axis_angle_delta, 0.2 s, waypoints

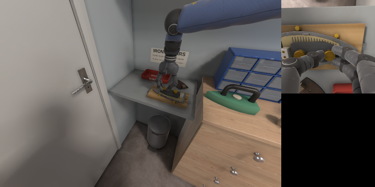R 700 24 927, 0 0 -100, 25 97 0, 12, tips 0 -18 176, 15 17 177, -15 17 177. Base. Camera 139 21 1301, 75 23 -62, 28 -96 0

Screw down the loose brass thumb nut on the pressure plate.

position: -0.1 0.2 0.0; rotation: 0.00 0.00 -1.00 23.5; gripper: 0.0; thumb: 0.0 1.8 -0.8; index: 0.0 -1.3 -0.5; middle: 0.0 -1.6 -0.6
base: 0.0 0.0 0.0
